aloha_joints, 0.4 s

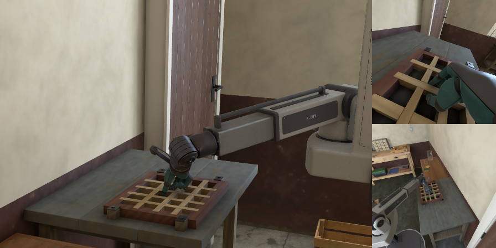R joints -55 82 198 -39 -101 151, 533 437 23, 40 0 -92, 1 -100 0, 16, tips 15 30 122, 24 61 123, 6 62 123, -8 29 65, -17 31 57. Torso joints 656. Base. Camera -90 1948 614, 34 -91 -22, -93 -36 3
[-0.952, 1.430, 0.198, -0.674, -1.767, 2.629, 0.18, 0.015, 0.030, 0.122, 0.024, 0.061, 0.123, 0.006, 0.062, 0.123, -0.008, 0.029, 0.065, -0.017, 0.031, 0.057, 0.656, 0.000, 0.000, 0.000]

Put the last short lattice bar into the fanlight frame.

[-0.951, 1.430, 0.198, -0.675, -1.767, 2.629, 0.26, 0.015, 0.026, 0.122, 0.024, 0.065, 0.124, 0.006, 0.066, 0.123, -0.008, 0.029, 0.063, -0.016, 0.031, 0.058, 0.655, 0.000, 0.000, 0.000]
